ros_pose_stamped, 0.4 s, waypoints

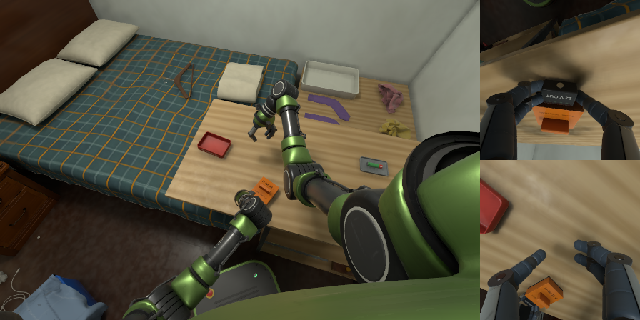R 624 -303 891, 0 0 -100, 5 -100 0, 43, tips 0 -31 146, 12 29 146, -12 29 146. L 378 -179 802, 17 -35 -92, 85 52 -4, 43, tips 0 29 144, 12 -31 146, -12 -31 146. Base. Camera 99 -24 1646, 50 -17 -85, -32 -95 0
right_pose: {position: {x: 0.6237, y: -0.3029, z: 0.8913}, orientation: {x: -1.000, y: -0.027, z: 0.000, w: 0.002}}
right_gripper: {position: 0.0428}
right_thumb: {thumb_x: 0.0000, thumb_y: -0.0305, thumb_z: 0.1455}
right_index: {index_x: 0.0115, index_y: 0.0294, index_z: 0.1463}
right_middle: {middle_x: -0.0115, middle_y: 0.0294, middle_z: 0.1463}
left_pose: {position: {x: 0.3776, y: -0.1789, z: 0.8020}, orientation: {x: 0.474, y: 0.858, z: -0.115, w: 0.162}}
left_gripper: {position: 0.0430}
left_thumb: {thumb_x: 0.0000, thumb_y: 0.0291, thumb_z: 0.1441}
left_index: {index_x: 0.0115, index_y: -0.0309, index_z: 0.1461}
left_middle: {middle_x: -0.0115, middle_y: -0.0312, middle_z: 0.1462}
base: {forward: 0.0000, left: 0.0000, turn_left: 0.000}

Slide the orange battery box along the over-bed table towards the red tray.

right_pose: {position: {x: 0.6232, y: -0.3028, z: 0.8906}, orientation: {x: -1.000, y: -0.027, z: 0.000, w: 0.002}}
right_gripper: {position: 0.0433}
right_thumb: {thumb_x: 0.0000, thumb_y: -0.0308, thumb_z: 0.1456}
right_index: {index_x: 0.0115, index_y: 0.0298, index_z: 0.1463}
right_middle: {middle_x: -0.0115, middle_y: 0.0298, middle_z: 0.1463}
left_pose: {position: {x: 0.4221, y: -0.1413, z: 0.8220}, orientation: {x: 0.528, y: 0.825, z: -0.123, w: 0.159}}
left_gripper: {position: 0.0280}
left_thumb: {thumb_x: 0.0000, thumb_y: -0.0102, thumb_z: 0.1250}
left_index: {index_x: 0.0115, index_y: 0.0035, index_z: 0.1332}
left_middle: {middle_x: -0.0115, middle_y: 0.0032, middle_z: 0.1338}
base: {forward: -0.0006, left: 0.0003, turn_left: 0.000}
